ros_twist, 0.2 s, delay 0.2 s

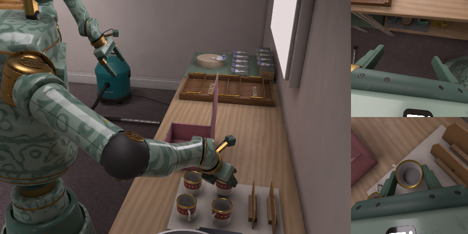R 586 -249 72, 52 36 -77, 56 -83 0, 56. L 344 442 226, 52 2 -85, -43 -85 -28, 110. Base. Camera 218 -1042 726, 23 86 -46, 97 -25 0

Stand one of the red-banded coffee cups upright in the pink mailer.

right_twist: {linear: {x: -0.117, y: 0.063, z: 0.126}, angular: {x: -0.01, y: 0.00, z: -0.21}}
right_gripper: {position: 0.048}
left_twist: {linear: {x: 0.000, y: 0.000, z: 0.000}, angular: {x: 0.00, y: 0.00, z: 0.00}}
left_gripper: {position: 0.110}
cmd_vel: {linear: {x: 0.000, y: 0.000}, angular: {z: 0.00}}
